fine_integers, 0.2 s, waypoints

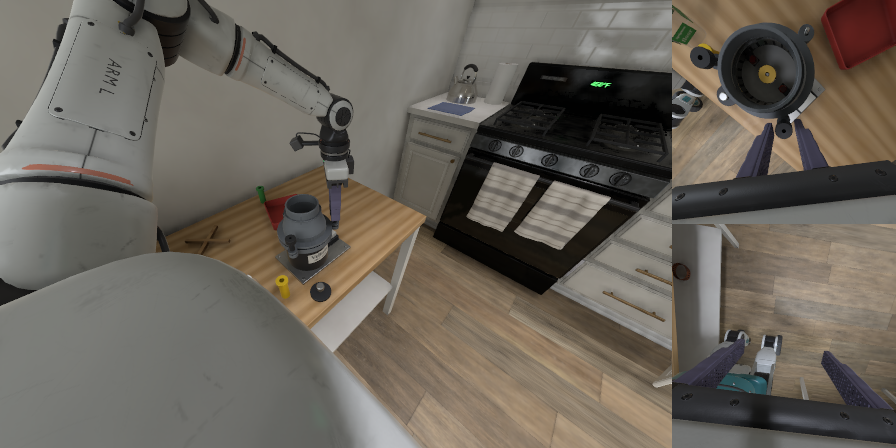R 312 -203 355, 0 0 -100, 0 -100 0, 128. L 475 408 170, 0 0 -100, 62 79 1, 35. Base. Head 45 42. Camera 129 59 563, 53 52 -67, 71 -71 0
31249,-20251,35495,-31412,-2,-2,12800,47530,40839,16951,10285,29652,96,3491,0,0,0,7828,7321

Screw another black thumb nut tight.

31248,-20250,35495,-31409,0,0,12800,47532,40845,16949,10306,29646,101,104,-2,0,0,7822,7323
